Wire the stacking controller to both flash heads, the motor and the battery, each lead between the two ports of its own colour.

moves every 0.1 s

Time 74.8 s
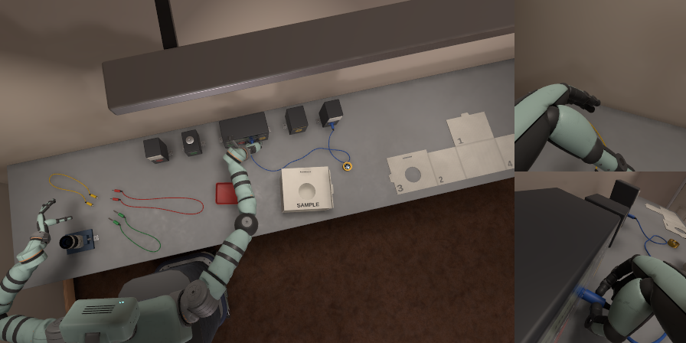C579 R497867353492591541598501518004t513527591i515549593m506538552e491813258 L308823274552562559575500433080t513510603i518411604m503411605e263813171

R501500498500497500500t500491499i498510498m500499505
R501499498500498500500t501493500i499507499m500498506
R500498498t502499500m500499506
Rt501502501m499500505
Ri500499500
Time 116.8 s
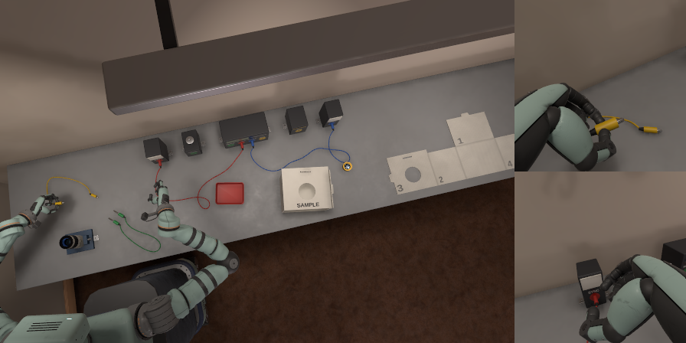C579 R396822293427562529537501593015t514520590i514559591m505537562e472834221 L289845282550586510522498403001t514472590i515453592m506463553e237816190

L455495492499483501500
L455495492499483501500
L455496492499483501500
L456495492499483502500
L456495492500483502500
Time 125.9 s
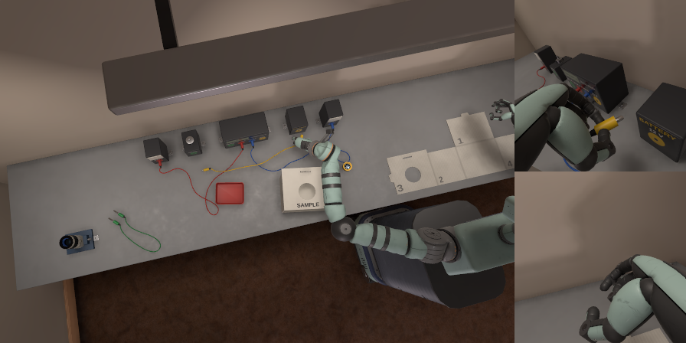C579 R746822376426562528536500593015t514520590i514559591m505537562e823834306 L548838350506590543599500486001t514471590i516454592m506463553e580802253

hold
hold
hold
hold
hold
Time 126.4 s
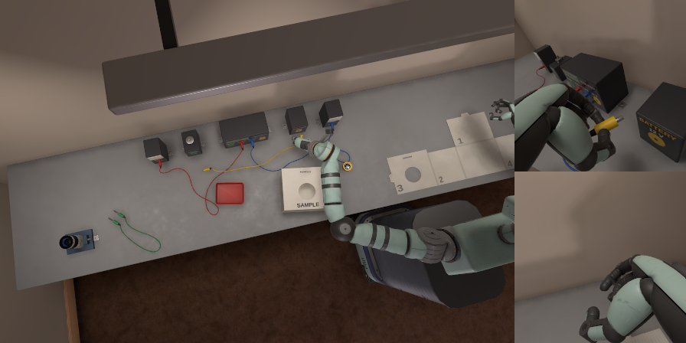C579 R746822377426562528536500593015t514520590i514559591m505537562e823834307 L548838350507590543599500486001t514471590i516454592m506463553e580802253

hold
hold
hold
hold
hold
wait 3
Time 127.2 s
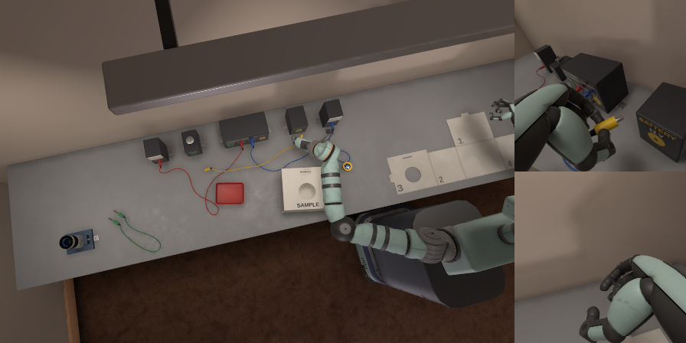C579 R746822377426562528536500593015t514520590i514559591m505537562e823834307 L548838350507590543599500486001t514471590i516454592m506463553e580802253

L504502498500497500500
L507507497499494500500
L510512496498491500500
L513515496498488500500
L515518495497486500500
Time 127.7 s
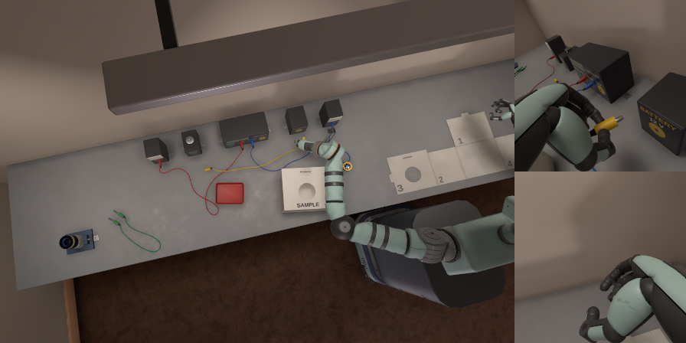C579 R746822377426562528536500593015t514520590i514559591m505537562e823834307 L552844349501591542600499500001t514471590i516454592m506463553e581805255

L516519495497485500500
L516518495497486500500
L514516495498488500500
L511512496498490500500
L508508497498493500500
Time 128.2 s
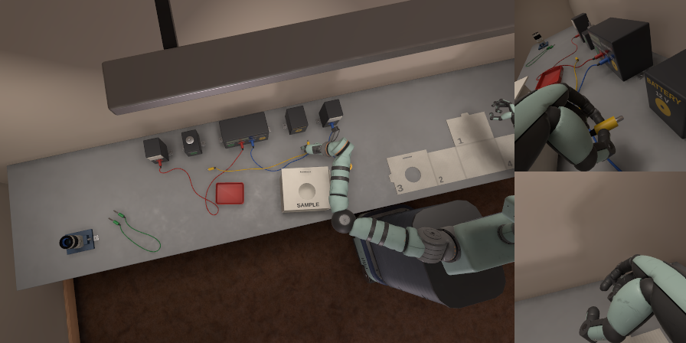C579 R746822377426562528536500593015t514520590i514559591m505537562e823834307 L559854347491593537597500524001t514471590i516454592m506463553e583811261

L504504498499496500500
hold
L501498499
hold
hold
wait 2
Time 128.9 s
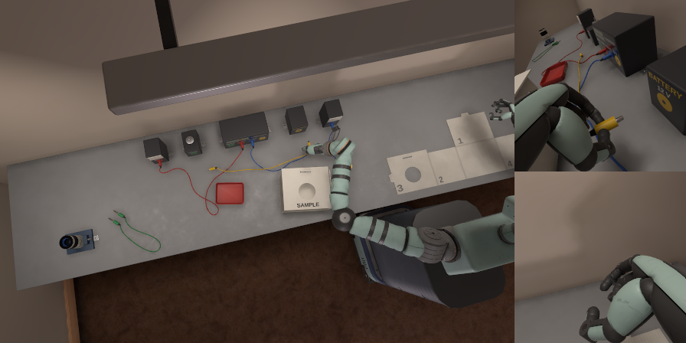C579 R746822377426562528536500593015t514520590i514559591m505537562e823834307 L560855346490593536596500528001t514471590i516454592m506463553e584812262

L498502502
L495506506
L492510511501500500500
L490514515
L489515517502501501500
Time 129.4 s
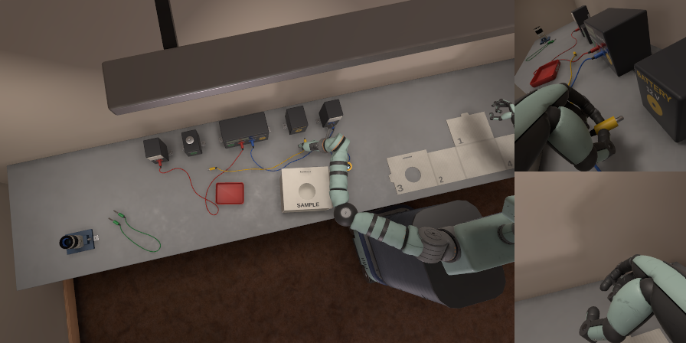C579 R746822377426562528536501593015t514520590i514559591m505537562e823834307 L556862353490593536596500527001t514471590i516454592m506463553e586815267

L489515518
L490511516
L492507514502500501500
L495504510
L498501506
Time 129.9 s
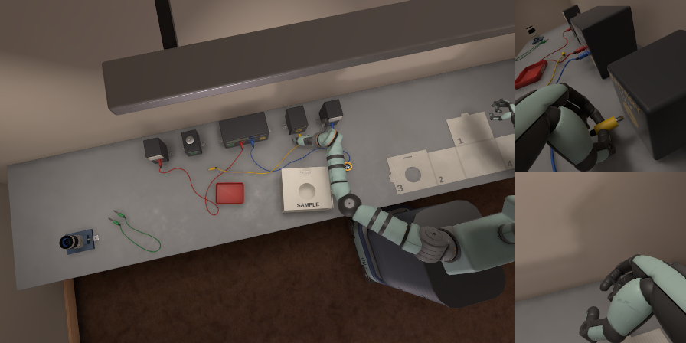C579 R746822377426562528536501593015t514520590i514559591m505537562e823834307 L551867361490592538596500527001t514471590i516454592m506463553e592818276

L500499503
L500498500500500500500
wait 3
L501498499
hold
L500498501
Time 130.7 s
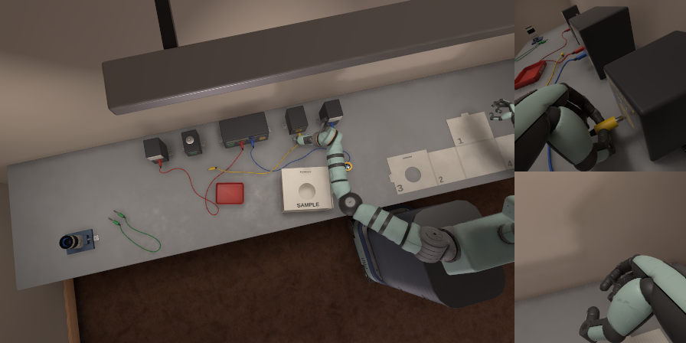C579 R746822377426562528536500593015t514520590i514559591m505537562e823834306 L551867361490592538596500527001t514471590i516454592m506463553e593818277

L499497502
L500498503
L500498503
L500498502
hold
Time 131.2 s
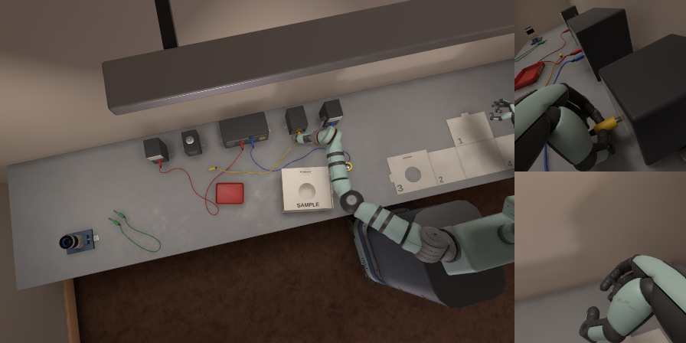C579 R746822376426562528536500593015t514520590i514559591m505537562e823834307 L551867363490592538596500527001t513471590i516454592m506463553e594818280

hold
hold
hold
L501498500
L502498502
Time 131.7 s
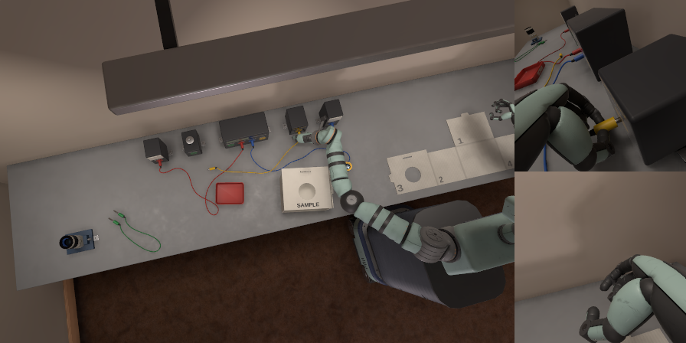C579 R746822377426562528536500593015t514520590i514559591m505537562e823834307 L551867363489592538596500527000t513471590i516454592m506463553e594818280

L503498505
L504498507
L504498508
L503498509
L503498508t507475482
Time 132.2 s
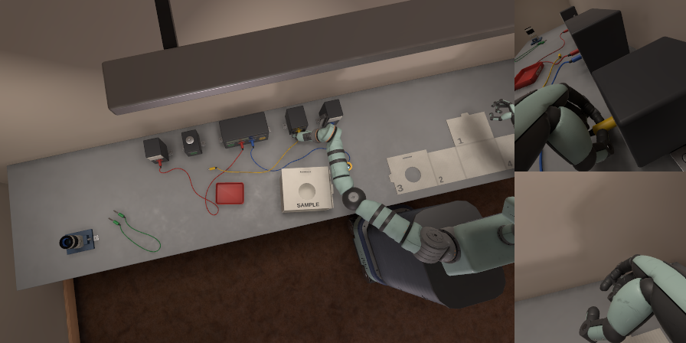C579 R745822376426562528536500593015t514520590i514559591m505537562e822834307 L551867365489592538596500527000t512471590i515453592m506463553e597818283

L503498507t506475481i506525478
hold
hold
hold
L502499503502501500500
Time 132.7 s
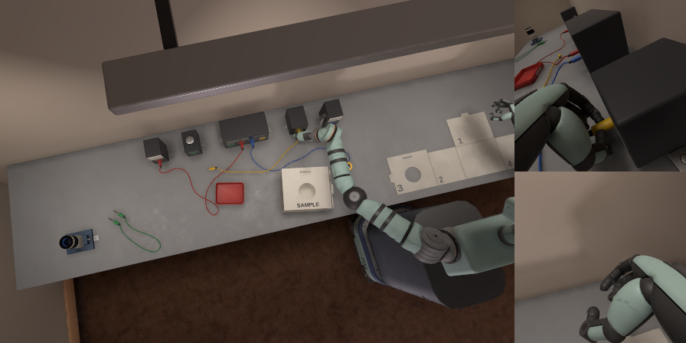C579 R746822376426562528536500593015t514520590i514559591m505537562e822835307 L551867366489592538596500528000t511470589i515453592m506463553e597818284

L502498501504501501500
L501498499504501501500
L501498498504501500500
L501498498
L502498499501500500500
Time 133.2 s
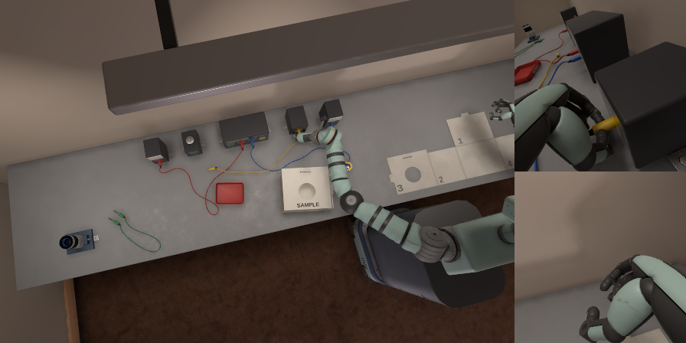C579 R746822377426562528536501593015t514520590i514559591m505537562e823835307 L551867365489589544596499527000t512471590i516453592m506463553e594819279

hold
hold
R501498500500497499500 Lt505480487i505521484
R502497502500495497500 Lt501492497i501508496
R503496504500492495500 Lt500501500i500500501
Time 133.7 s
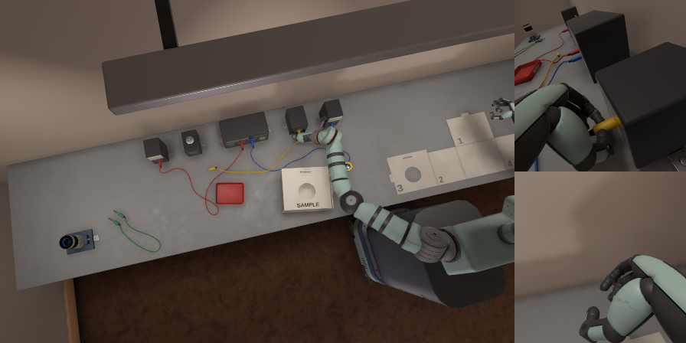C579 R746822377427564524530500595015t514520590i514559591m505537562e823833307 L551867365489589544596499527001t512471590i515453592m506463553e594819279

R504496507500489493500 L501497498t500501500i500499500
R505496512500487493500 L501495497t500502499i500499499
R506496516500487492500 L502492495t500502499i500498499
R507496520500487492500 L503487490t500505500i500494499m500500501e492493491
R508496523499486492500 L503484485t501509501i499489499m500501505
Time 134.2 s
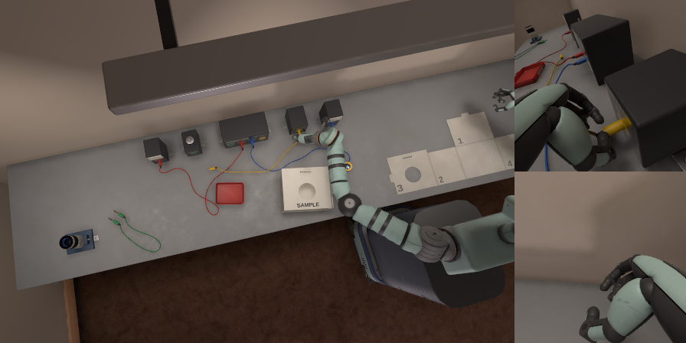C579 R749821386434575505505498600015t514520590i514559591m505537562e824825312 L552863362488589544596499527008t512476590i515448592m506463554e592817276

R508497524499486492500 L504481480500501500500t501506501m500501506
R508498524500487492500 L506478478501502500500i499495500m500501506
R507498523501488492500 L509474479502504500500t501501500m500500505
R506497520501488493500 L511469482503507499500
R505498515500491494500 L513463487504511498500t501500500
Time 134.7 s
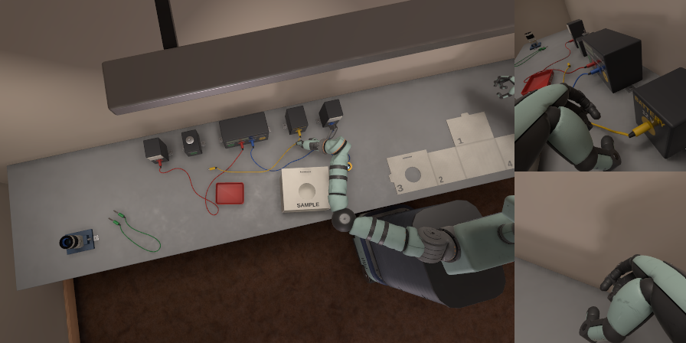C579 R753821398446583489480500598015t514520590i514559591m505537562e817819322 L556849352493587548598498518016t513481590i514441592m506464562e583811262

R504498511500494496500 L516459492506514498500
L519458494507515498500
R501499500 L523460495507516498500
R501499499501500499500 L530467496508517498500
L537476496508517498500e497482481
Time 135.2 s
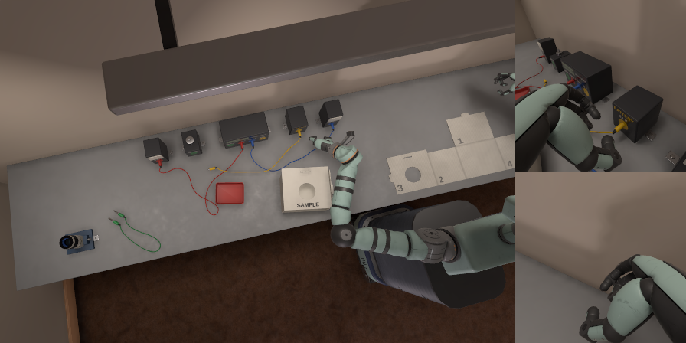C579 R754821401449585488476500597015t514520590i514559591m505537562e814817325 L570830350511580559599495489015t514480590i514441592m506464562e579799248

R500498499 L543484495507517498500
L548489495507517498500
L551492495508517498500
L552493495508517498500
L551493495508517497500
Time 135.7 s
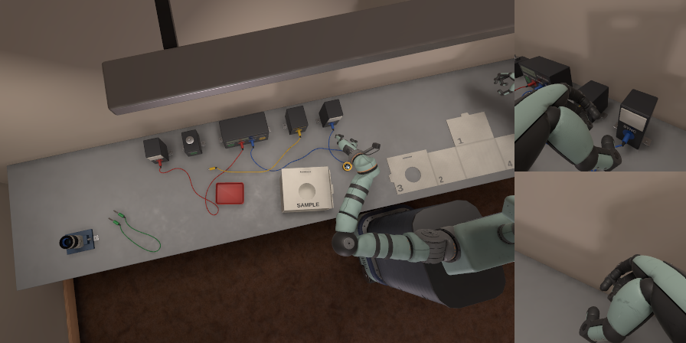C579 R754821401449585488476500597015t514520590i514559591m505537562e814817325 L598825348532571563591496458015t514480590i514441592m506464562e578794240

L550493495507517498500
L548493495507516498500
L543494496507514498500
L534495497505511498500
L524496497503508499500
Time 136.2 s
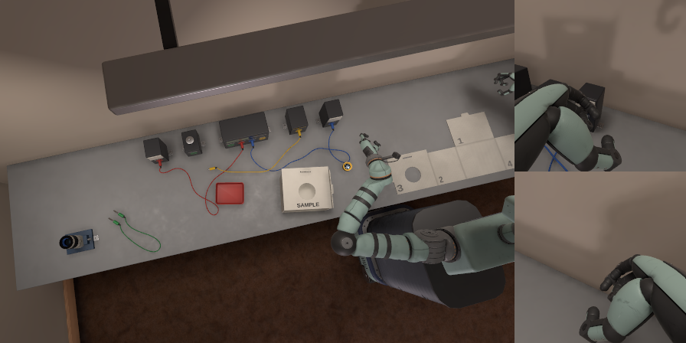C579 R754821401449585488476500597015t514520590i514559591m505537562e814817325 L619823346548563561578500438015t514480590i514441592m506464562e578797241

L513497498502505499500
hold
hold
hold
B500501500
B500504500
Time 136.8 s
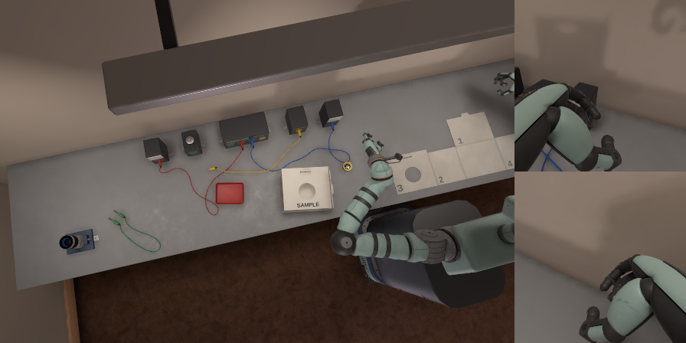C579 R754821401449585488476500597015t514520590i514559591m505537562e814817325 L623822346551562559575500434015t514480590i514441592m506464562e578798241

B500507500
B500511500
B500516500
B500520499
B500524499
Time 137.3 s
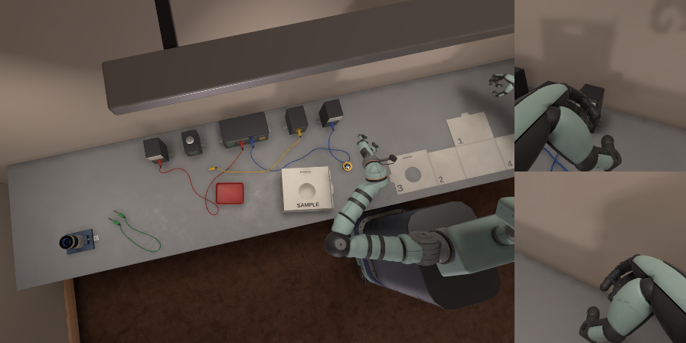C579 R749821399449585488476500597015t514520590i514559591m505537562e807817323 L617822344551562559575500434015t514480590i514441592m506464562e571798239

B500527499
B500531499
B500534500
B500538500
B501542499
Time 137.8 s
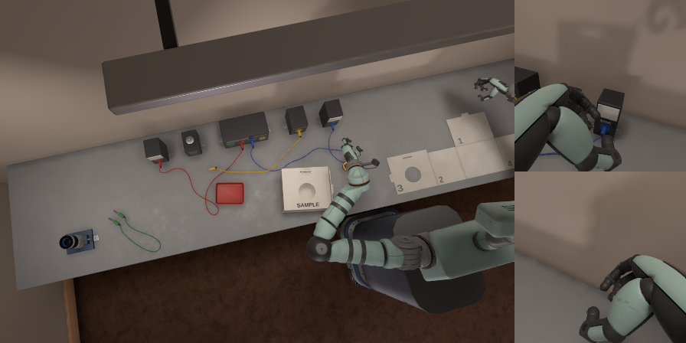C579 R730821395449585488477500597015t514520590i514559591m505537562e790817319 L599822340552562559575500434015t514480590i514441592m506464562e554798235

B501545499
B500548499
B500551499
B500553499
B500556498
